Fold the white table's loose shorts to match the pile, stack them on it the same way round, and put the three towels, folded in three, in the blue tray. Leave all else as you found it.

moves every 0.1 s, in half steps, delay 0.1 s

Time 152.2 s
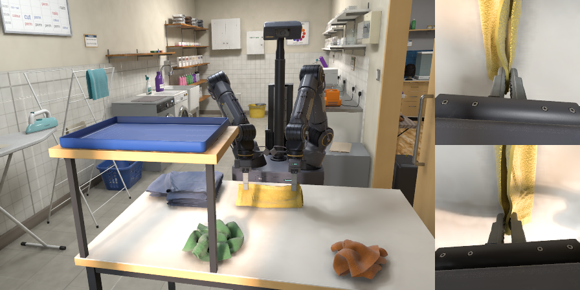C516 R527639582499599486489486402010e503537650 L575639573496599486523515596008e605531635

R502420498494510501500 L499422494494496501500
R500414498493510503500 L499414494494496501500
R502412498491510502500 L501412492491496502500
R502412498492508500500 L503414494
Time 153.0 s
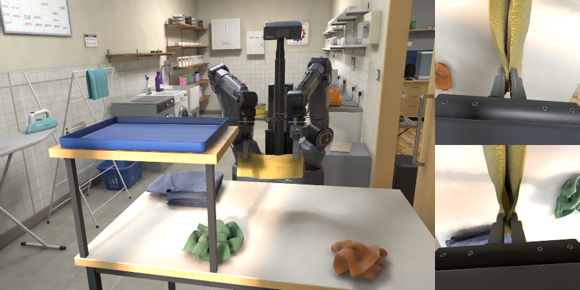C516 R527604581495597476480476405010e504529666 L575604571495597477521524595007e617524648

R504412503494502501500 L502412500494500501500e519494518
R502414502494502501500 L502414498493500503500e518496514
R502412502493502503500 L502412498493502503500
R502410502493502503500 L502412500494502501500
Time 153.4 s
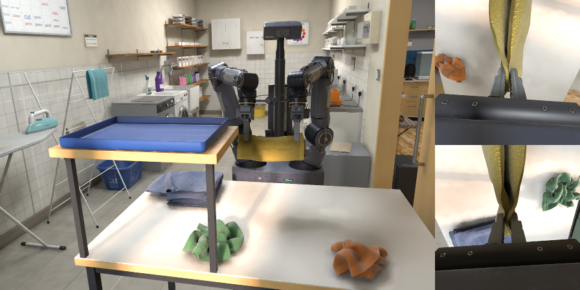C516 R528585581494596472479472406010e504527671 L575585571494596473521528594007e621523652

R504410501 L502412500494502501500
R504412501494502501500 L502412500494502501500
R504416501494502501500 L504414499494500501500
R502434502496502501500 L502434500494500501500
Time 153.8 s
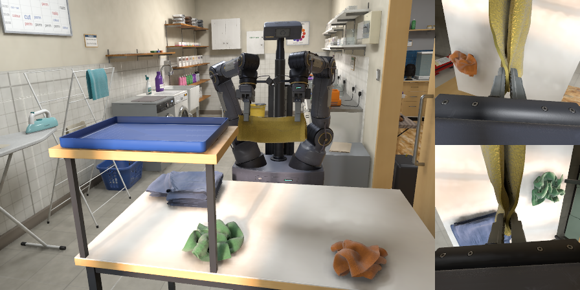C516 R528567582493595469478468408010e506527672 L575567570492595469522532592007e623523653

R502452502496500501500 L502452500
R502474502 L502474500
hold
hold
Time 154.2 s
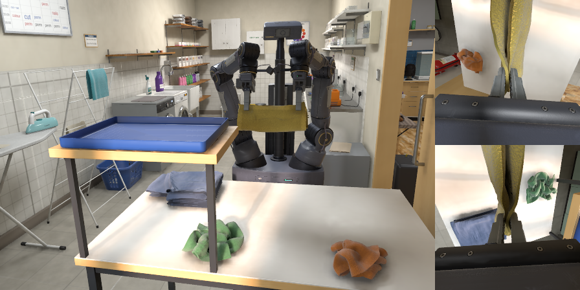C516 R528558582492594467478466409010e507527671 L576558570492594467522534591007e623523652

L500500502
hold
R500496502 L500494502
R500486502e500486500 L502484502e497486504
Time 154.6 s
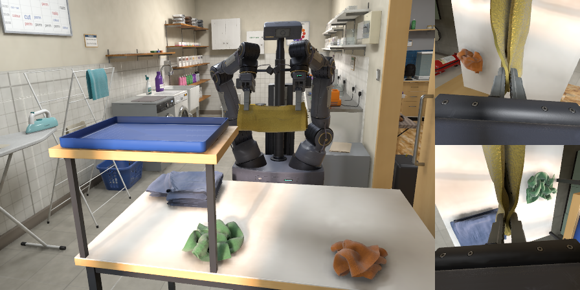C516 R528558582492594467478466409010e507527671 L576558570492594467522534592007e622523652

R502472502e500470500 L502472502e499470504
R502458502e500460500 L500460502e500458502
R502450502e501458496 L502450502e498458500
R500446502e501458496 L502446502e498458500
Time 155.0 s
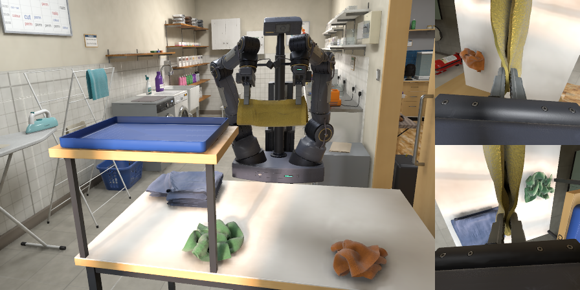C516 R528551582492594467478466409010e507522671 L575551570492594467522534591007e622518653

R500448502e503458496 L502450502e498458500
R502454502e502458498 L500456502e500458500
R502456502e500458500 L500456502e500458500
R502458502e500458500 L502456502e500458500
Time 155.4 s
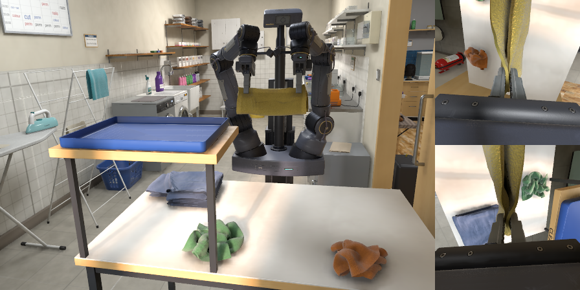C516 R528541582492594467478466409010e508513671 L575541570492594467522534591007e621509652

R500456502e500458500 L502456502e500458500
R502458502e500458500 L502458502e502458500
R502462502e500460500 L502462502e502458500
R502460502e500458500 L502458502e500458502
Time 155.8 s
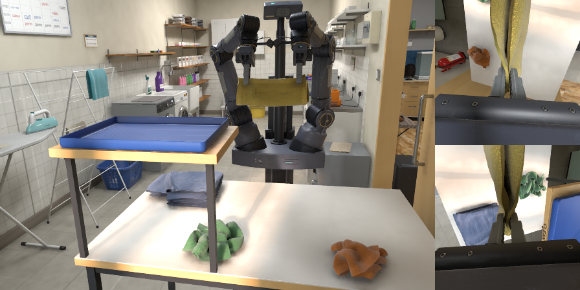C516 R528532582492594467478466409010e508504671 L576532570492594467522534591007e622500652

R500458502e500458500 L500458502e500458502
R500456502e500458498 L500458502e500458500
R500462502e498458500 L502462502e502458500
R502472502e498462502 L502472502e504462503
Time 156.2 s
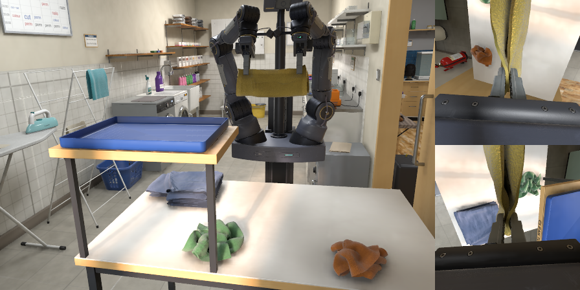C516 R528523582492594467478466409010e508495671 L575523570492594467522534591007e622491652

Re500478502 Le504478503
hold
hold
hold
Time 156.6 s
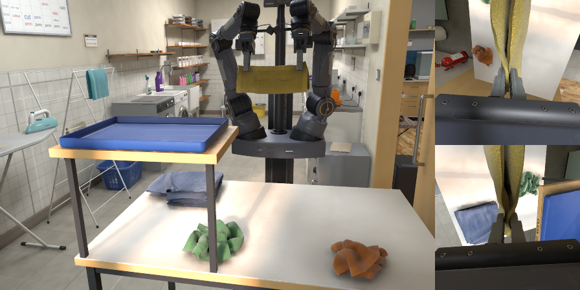C516 R528521582492594467478466409010e507490671 L576521570492594467522534591007e622486653

hold
hold
B499497500
B498492500
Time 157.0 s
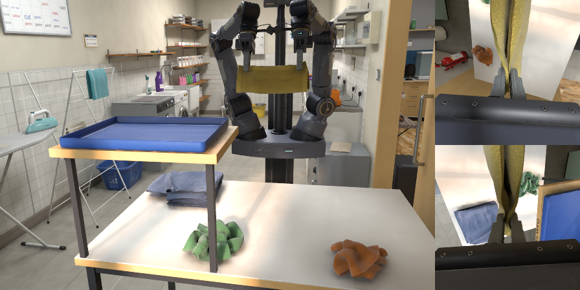C516 R528521582492594467478466409010e507490671 L576521570492594467522534591007e622486653

B496484500
B494475500
L495496505498500500500 B491467500
B490461500
